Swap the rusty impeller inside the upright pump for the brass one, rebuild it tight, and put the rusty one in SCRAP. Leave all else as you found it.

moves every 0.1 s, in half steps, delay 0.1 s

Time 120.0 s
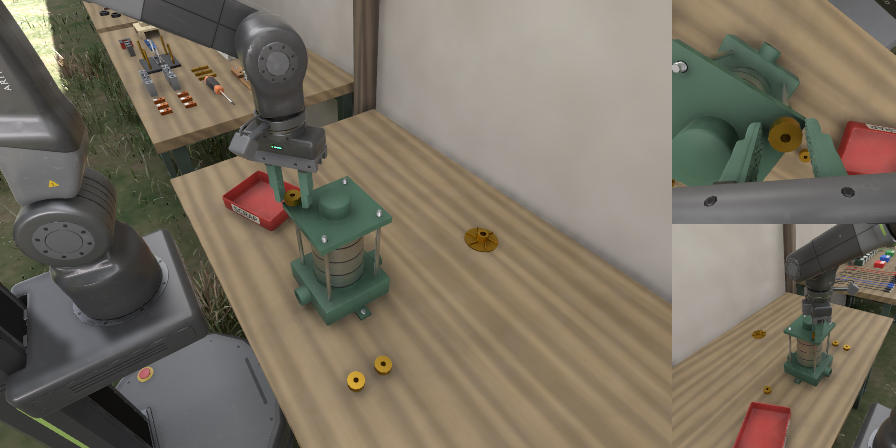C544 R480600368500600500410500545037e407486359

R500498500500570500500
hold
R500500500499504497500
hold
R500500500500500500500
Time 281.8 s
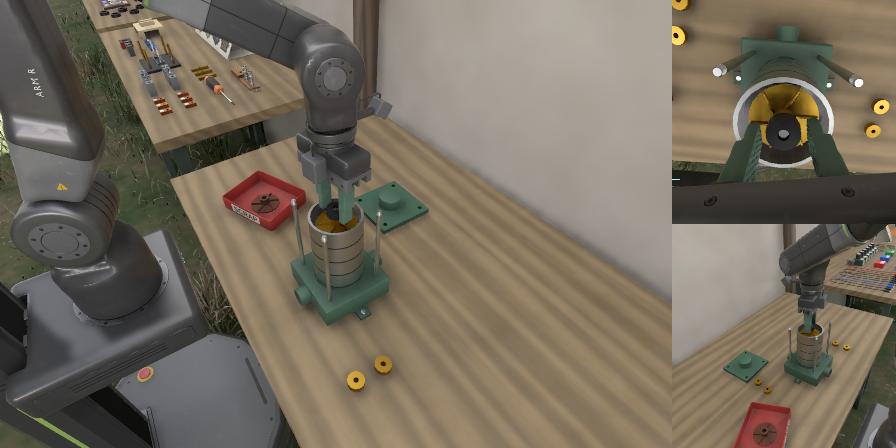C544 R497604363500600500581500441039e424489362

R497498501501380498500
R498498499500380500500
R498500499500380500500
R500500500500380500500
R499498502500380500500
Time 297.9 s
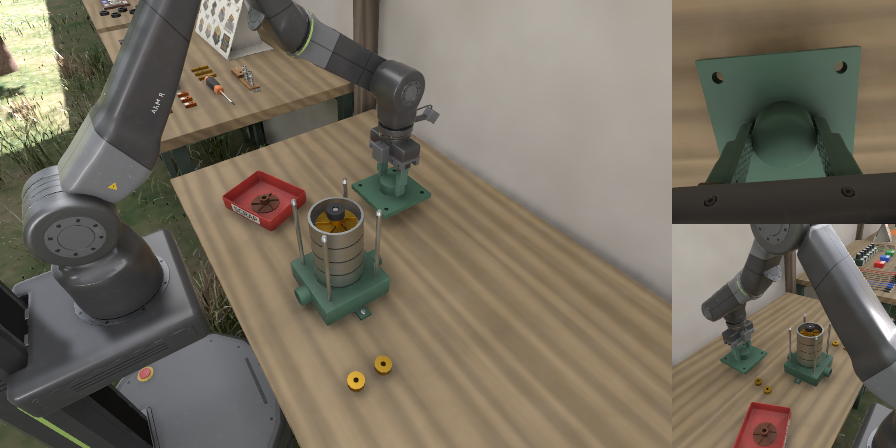C544 R527629419500600500553500415052e457512393

R495388488
R491388482
R483390471
R476398459
R466410443
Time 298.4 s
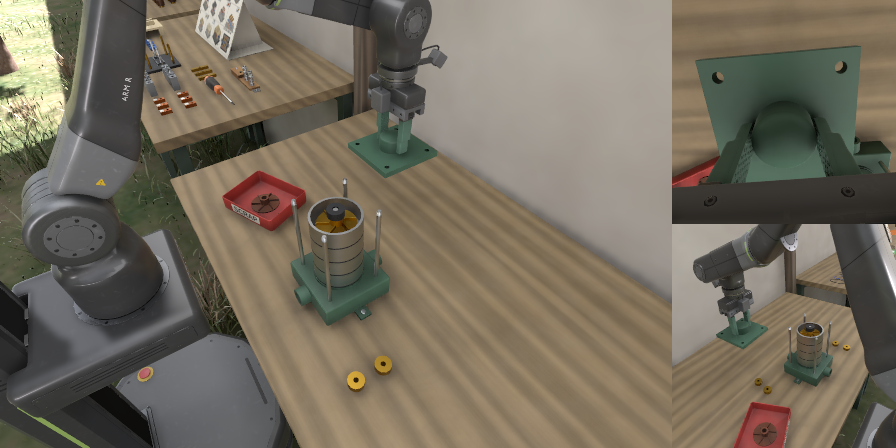C544 R525603415500600500553500415052e447503386

R460426428
R453448416
R450468409
R447484406
R446492403
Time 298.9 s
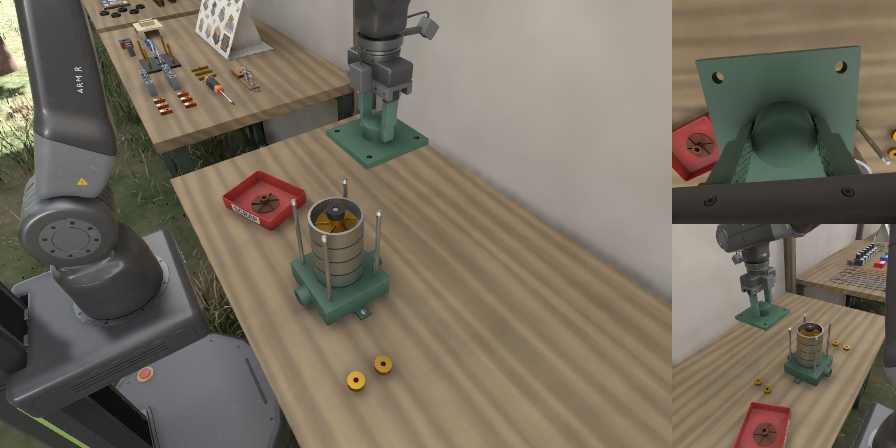C544 R514587395500600500553500415052e432492372

R447496406
R449498411
R455506421
R459514430
R471526452
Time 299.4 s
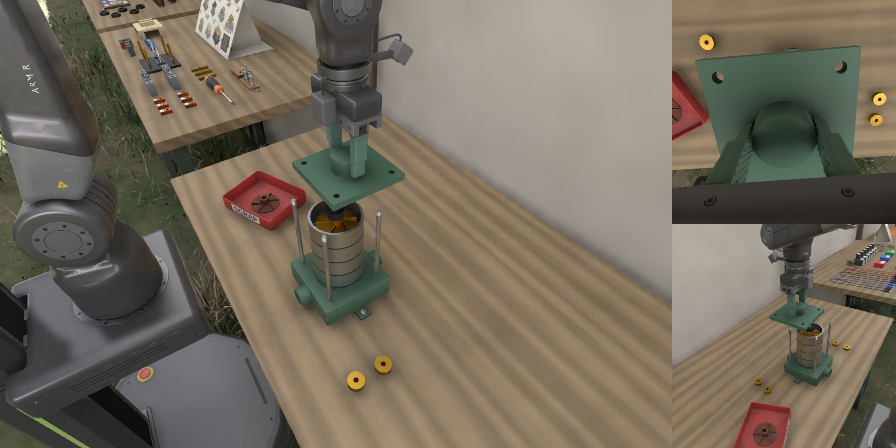C544 R501588371500600500553500415052e419487362

R483534471
R492524489
hold
R497494501
hold
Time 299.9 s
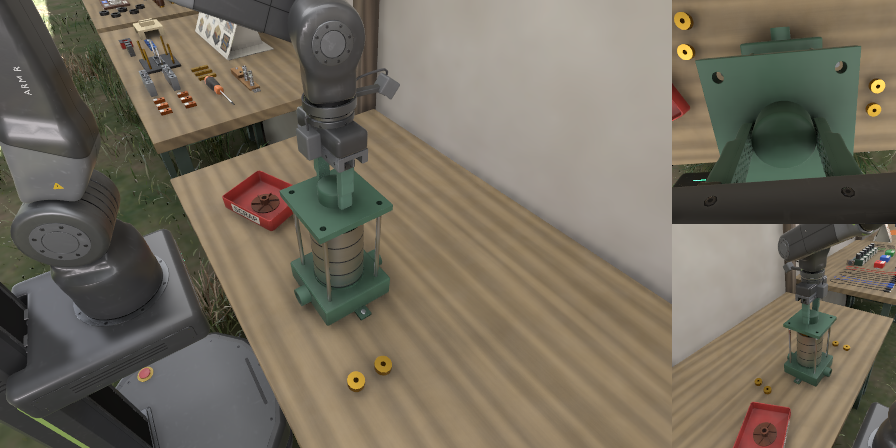C544 R497594364500600500553500415052e418487360

hold
R500496500
R500498500
R500502500
R498504499
R497506501
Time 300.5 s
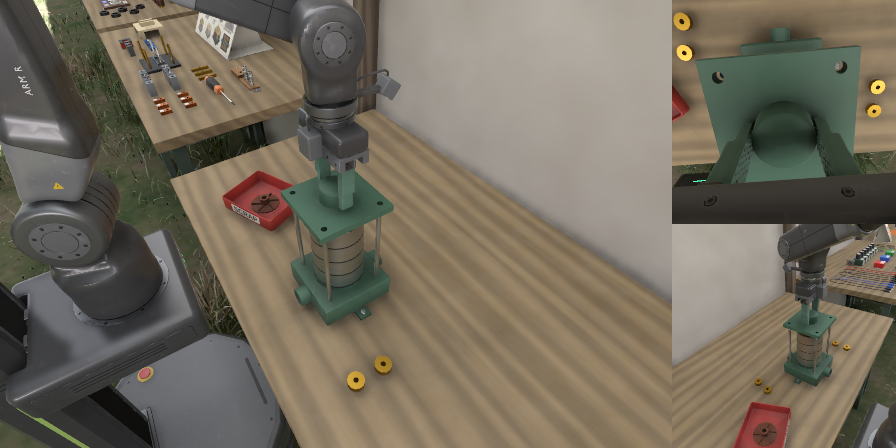C544 R497595364500600500553500415052e419487361

R497506501
R497504501
R498504499
R498504499
R500504500
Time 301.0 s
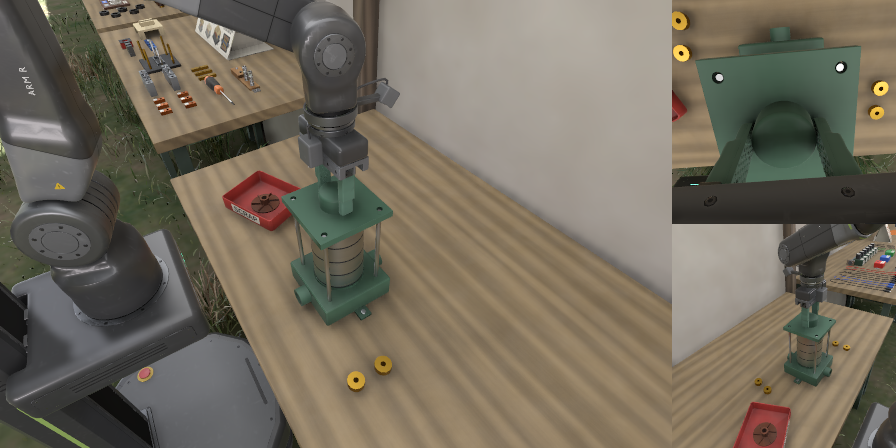C544 R497598364500600500553500415052e420488361

R497504501
R497506501
R497506501
R498504499
R498502499
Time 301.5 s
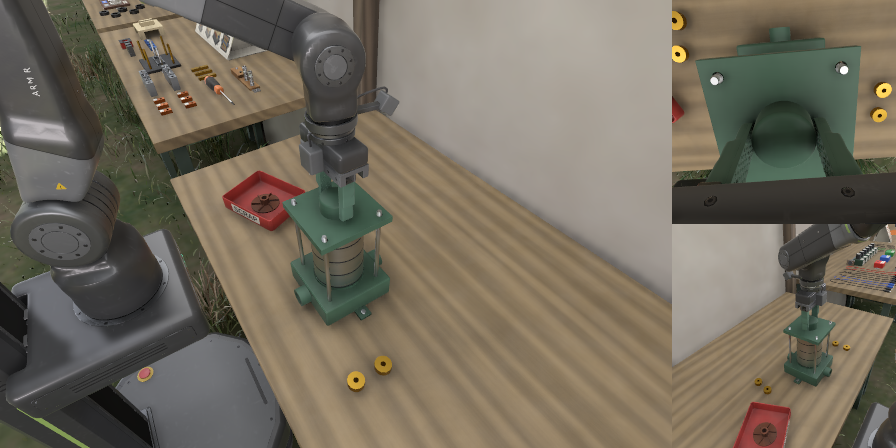C544 R497601364500600500553500415052e422488361

hold
hold
R498494499
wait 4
R499500502500500500522
hold
hold
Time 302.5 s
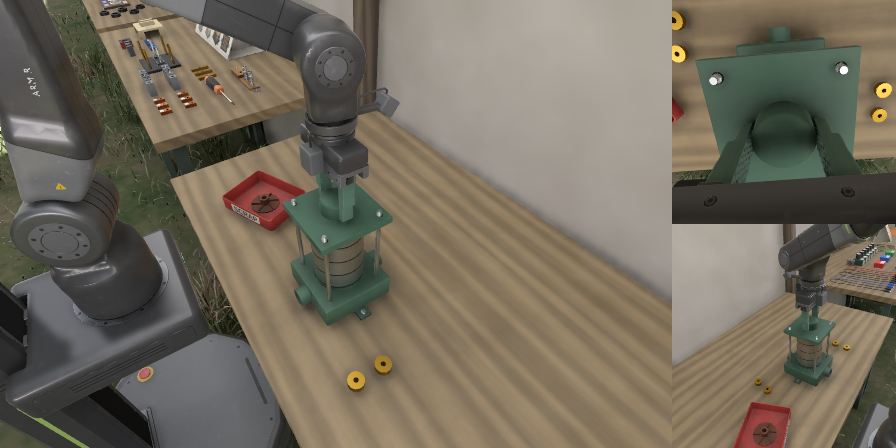C544 R497601363500600500553500415052e422488361

hold
hold
hold
R498492499
R498464499
R500438496501500498495
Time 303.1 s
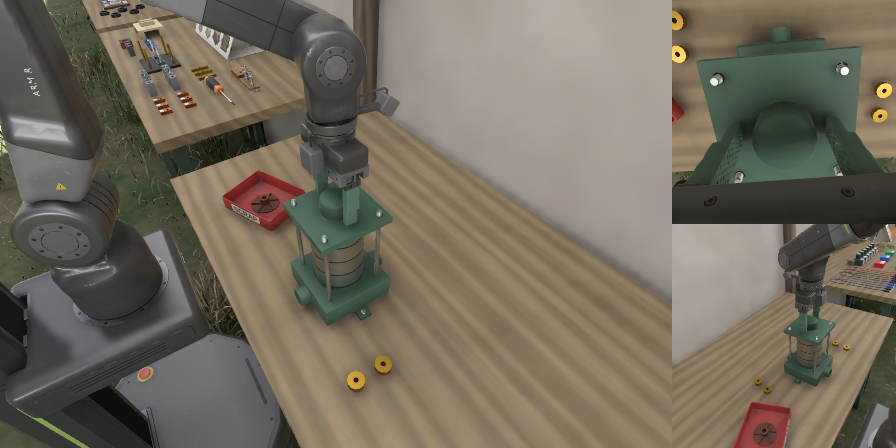C544 R497600364500600500553500415074e422488361

R505432482
R512442463500500500490
R521462446
R525484432500500500487
R530500419
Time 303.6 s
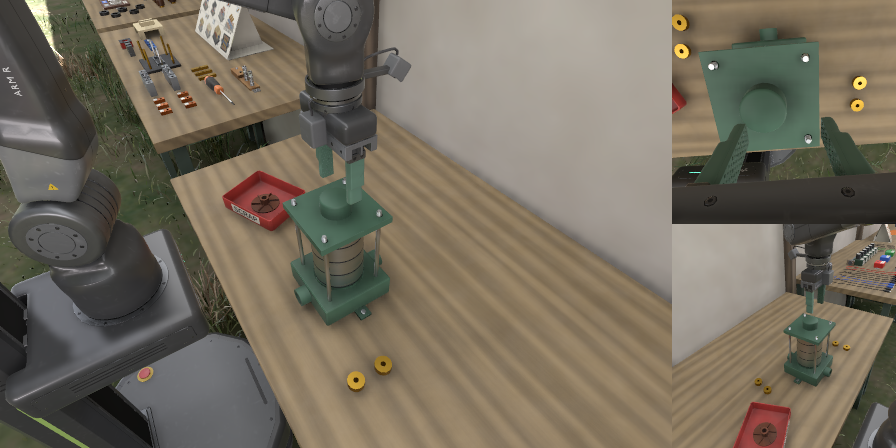C544 R500586356500600500553500415064e417487358

R534512412500502500494
R534528412
R531544417498500499495
R528562427
R525574438
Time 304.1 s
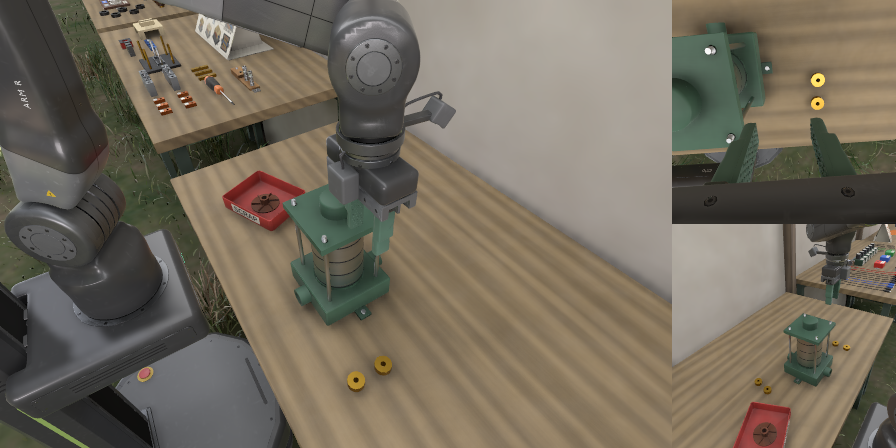C544 R509591334500600501553501415046e429490353

R517586453
R511592465
R508596475
R504598484
R502598492
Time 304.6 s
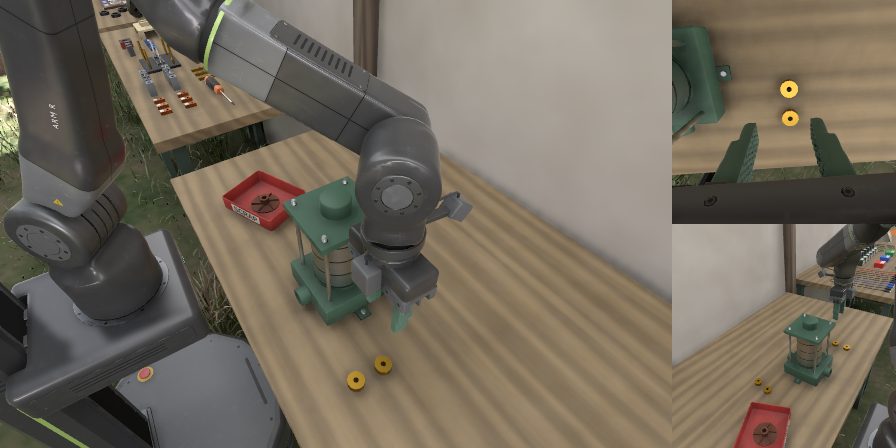C544 R514618321500600500553500415046e451500347

R499590497
R498572499
R497550501
R497524501
R497506501
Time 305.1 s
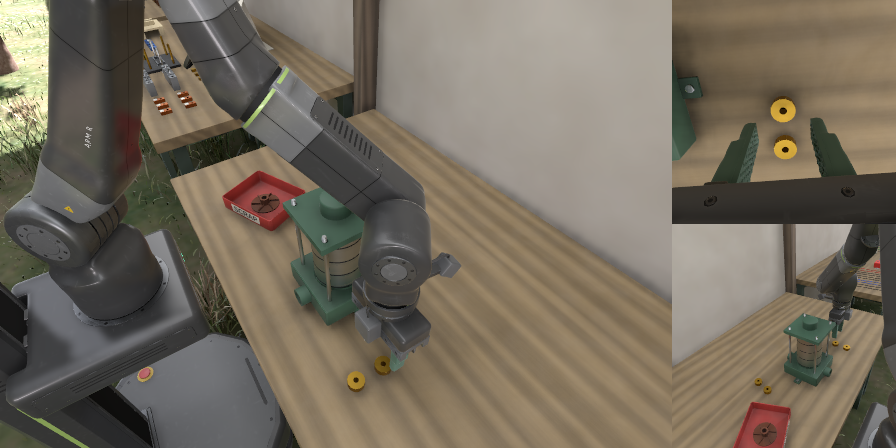C544 R515637320500600500553500415046e461507345

hold
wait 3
R499498502
R498498504
hold
hold
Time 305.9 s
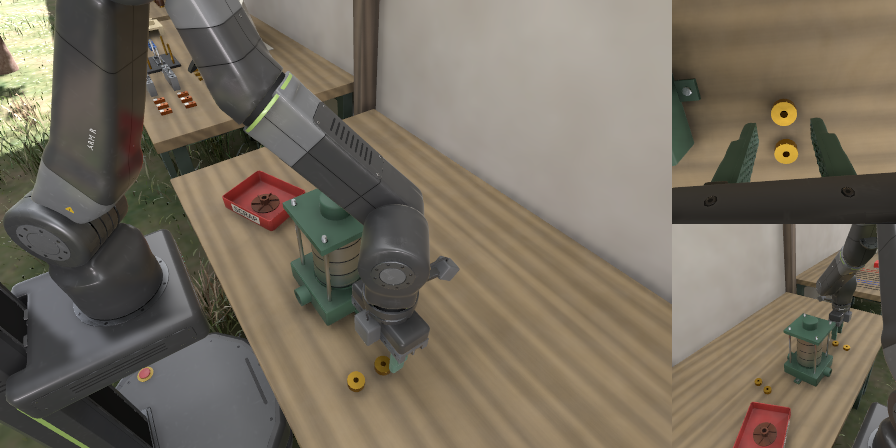C544 R515638320500600500553500415046e462507345

R498502499
R498524499
R497546501
R497556501
R497550501500500500460
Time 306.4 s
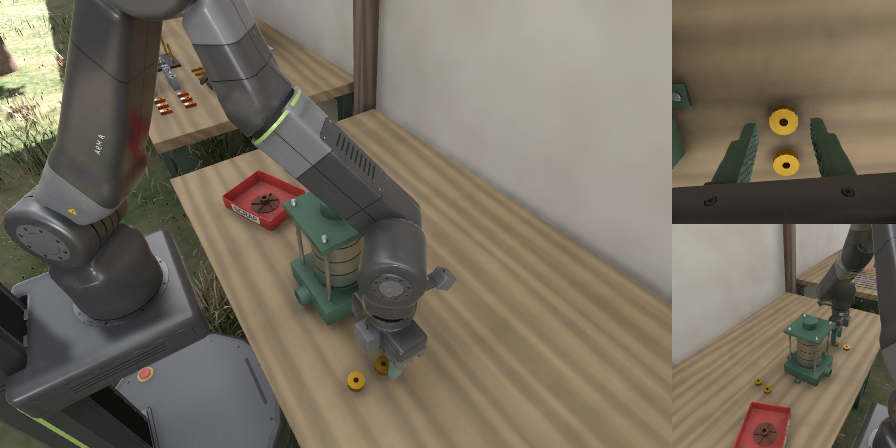C544 R515646320500600500553500415046e467512344

R497530501500500500460
R497508501500500500460
R497498501500500500463
hold
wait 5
R500476500500484500500
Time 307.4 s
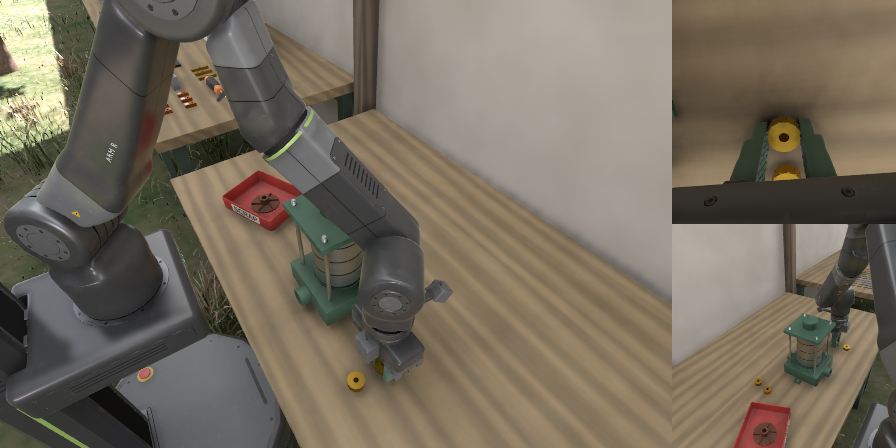C544 R515650320500600500553500415026e470514344

R500452500500464500500
R497424501498442499500
R497406501498426499500
R497394501500418500500
R497392501502416501500
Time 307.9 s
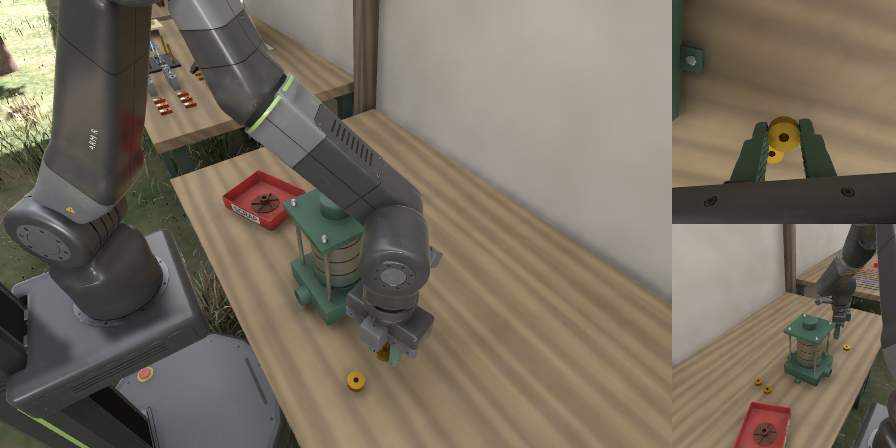C544 R515636320500600500582500442026e460506345

R496392504500414500500
R492392507500414500500
R485394517500414500500
R478400525500414500500
R466412541500414500500
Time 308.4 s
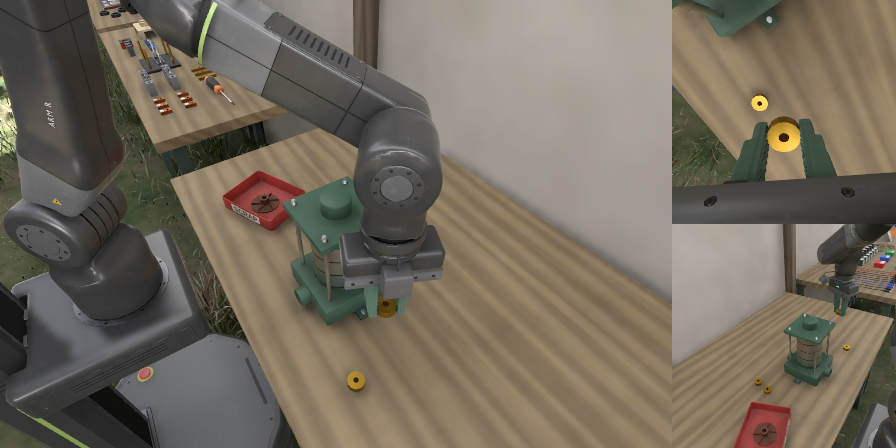C544 R513604323500600500596500526026e438493350

R456426556500416500500
R446450567500418500500
R441474571500422500500
R443498568502428501500
R451516561501434503500
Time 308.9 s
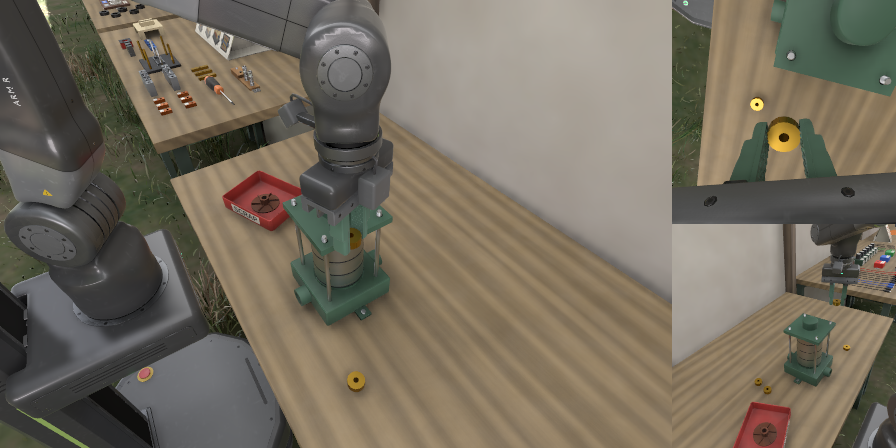C544 R501590337501600499557500582026e421488355

R467532544500444500500
R481538524500456500500
R491526509502476501500
hold
hold
